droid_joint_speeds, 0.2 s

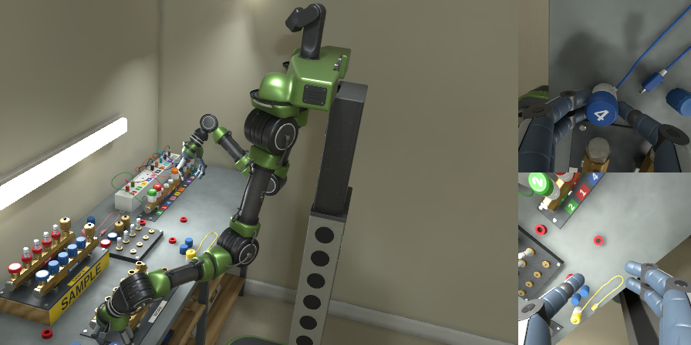R joints 8 3 123 34 -101 136, 480 -219 223, 0 0 -100, -65 -76 0, 50, tips 0 -34 146, 12 33 146, -12 33 147. L joints 56 7 87 32 -70 124, 389 585 42, 0 0 -100, 100 9 0, 27, tips 0 21 143, 12 -23 146, -12 -24 146. Torso joints 704. Base. Camera -169 1537 1119, 18 -89 -41, -96 -25 10

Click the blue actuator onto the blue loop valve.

[0.00, 0.00, 0.00, 0.00, 0.00, 0.00, 0.60, 0.000, 0.000, 0.000, 0.000, 0.000, 0.000, 0.000, 0.000, 0.000, 0.00, -0.01, 0.29, -0.05, -0.23, 0.16, 0.90, 0.000, 0.000, 0.000, 0.000, 0.000, 0.000, 0.000, 0.000, 0.000, 0.000, 0.000, 0.000, 0.00]
